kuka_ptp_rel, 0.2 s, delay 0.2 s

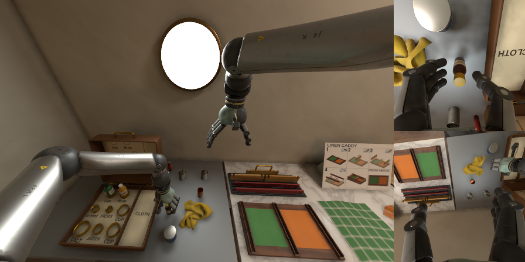R joints 139 12 -125 87 -71 49 68, 553 -92 479, 0 0 -100, 0 100 0, 126, tips 0 -75 145, 23 74 147, 0 74 147, -23 74 147. L joints 85 33 -113 96 -64 -7 53, 505 182 76, 0 0 -100, 15 99 0, 51, tips 0 35 145, 23 -33 146, 0 -33 147, -23 -33 146. Torso joints 857. Base. Head 3 33. Camera 146 6 784, 84 5 -54, 6 -100 0

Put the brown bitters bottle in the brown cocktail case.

R: PTP_REL {A1 -0.05, A2 0.02, A3 0.03, A4 0.06, A5 0.04, A6 -0.08, A7 0.07}
L: PTP_REL {A1 0.65, A2 -0.23, A3 -1.40, A4 0.06, A5 1.06, A6 0.43, A7 0.28}
L: GRIP(36.2)
L: SET_thumb({thumb_x 0.0, thumb_y -2.5, thumb_z 0.0})
L: SET_index({index_x 0.0, index_y 2.7, index_z 0.0})
L: SET_middle({middle_x 0.0, middle_y 2.7, middle_z 0.0})
L: SET_ring({ring_x 0.0, ring_y 2.7, ring_z 0.0})
